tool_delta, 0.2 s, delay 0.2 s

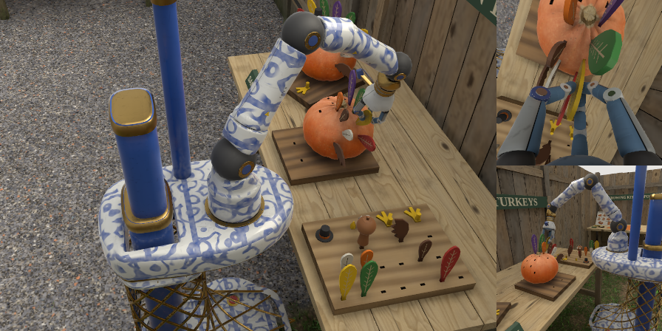R 365 981 1280, -10 93 35, 99 6 12, 2, tips 0 -13 146, 7 3 146, -5 5 143. Base. Camera 1230, 0 68 73, 100 0 0

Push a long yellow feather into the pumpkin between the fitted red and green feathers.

R500500500500500500506t500497500i503502500m498501500 B500500500
